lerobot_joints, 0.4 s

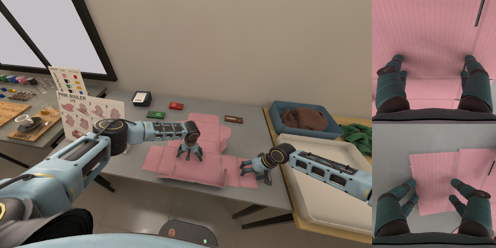R joints 64 58 -99 93 83 -53 -56, 433 -258 823, 0 20 -98, -2 98 20, 65, tips 19 -41 130, 19 39 131, -19 40 131, -19 -41 131. L joints 66 16 -99 69 72 -68 -30, 480 59 814, 0 0 -100, -1 100 0, 112, tips 19 66 131, 19 -66 131, -19 -66 131, -19 66 131. Torso joints 785. Base. Camera 125 14 1483, 65 12 -75, 19 -98 0
{"right_j1.pos": 63.7, "right_j2.pos": 57.8, "right_j3.pos": -98.6, "right_j4.pos": 93.2, "right_j5.pos": 83.4, "right_j6.pos": -53.4, "right_j7.pos": -55.8, "right_grip.pos": 58, "right_thumb_x.pos": 18.5, "right_thumb_y.pos": -41.4, "right_thumb_z.pos": 130.4, "right_index_x.pos": 18.6, "right_index_y.pos": 39.4, "right_index_z.pos": 130.9, "right_middle_x.pos": -18.6, "right_middle_y.pos": 39.7, "right_middle_z.pos": 130.8, "right_ring_x.pos": -18.6, "right_ring_y.pos": -40.9, "right_ring_z.pos": 130.7, "left_j1.pos": 65.6, "left_j2.pos": 15.8, "left_j3.pos": -99.2, "left_j4.pos": 69.4, "left_j5.pos": 72.1, "left_j6.pos": -67.5, "left_j7.pos": -30.2, "left_grip.pos": 100, "left_thumb_x.pos": 18.5, "left_thumb_y.pos": 66.2, "left_thumb_z.pos": 131.2, "left_index_x.pos": 18.6, "left_index_y.pos": -66.0, "left_index_z.pos": 131.1, "left_middle_x.pos": -18.6, "left_middle_y.pos": -65.9, "left_middle_z.pos": 130.8, "left_ring_x.pos": -18.6, "left_ring_y.pos": 65.9, "left_ring_z.pos": 131.1, "t1.pos": 785.4, "forward.pos": 0.0, "left.pos": 0.0, "turn_left.pos": 0.0}

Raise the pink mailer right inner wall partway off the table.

{"right_j1.pos": 63.4, "right_j2.pos": 56.8, "right_j3.pos": -98.5, "right_j4.pos": 93.0, "right_j5.pos": 83.3, "right_j6.pos": -53.3, "right_j7.pos": -55.0, "right_grip.pos": 46, "right_thumb_x.pos": 18.5, "right_thumb_y.pos": -39.1, "right_thumb_z.pos": 131.4, "right_index_x.pos": 18.6, "right_index_y.pos": 39.7, "right_index_z.pos": 130.9, "right_middle_x.pos": -18.6, "right_middle_y.pos": 40.0, "right_middle_z.pos": 130.9, "right_ring_x.pos": -18.6, "right_ring_y.pos": -39.7, "right_ring_z.pos": 130.9, "left_j1.pos": 64.6, "left_j2.pos": 15.0, "left_j3.pos": -99.5, "left_j4.pos": 67.6, "left_j5.pos": 72.1, "left_j6.pos": -66.6, "left_j7.pos": -31.1, "left_grip.pos": 90, "left_thumb_x.pos": 19.1, "left_thumb_y.pos": 60.4, "left_thumb_z.pos": 132.8, "left_index_x.pos": 18.6, "left_index_y.pos": -61.2, "left_index_z.pos": 133.1, "left_middle_x.pos": -18.6, "left_middle_y.pos": -63.8, "left_middle_z.pos": 131.3, "left_ring_x.pos": -18.6, "left_ring_y.pos": 58.7, "left_ring_z.pos": 133.5, "t1.pos": 783.9, "forward.pos": 0.0, "left.pos": 0.1, "turn_left.pos": 0.0}
